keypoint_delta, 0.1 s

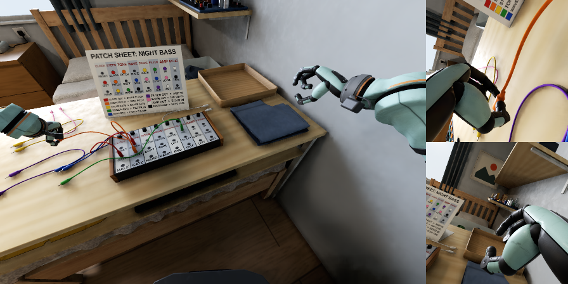R 217 220 382, -54 73 42, -9 -55 83, 13, tips 14 22 91, 14 57 91, 5 37 62. L -577 445 401, -28 96 -7, 25 1 -97, 2, tips 14 -28 90, 15 -47 92, 6 -37 53. Base. Head -3 38. Camera 1318, 1 74 67, 100 -1 0

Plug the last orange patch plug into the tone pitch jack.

R500500500500503497500498504t500500499i500500500m500500500 L492456504534507504530507493t503485492i503515491m500499500 B500500500 E500500
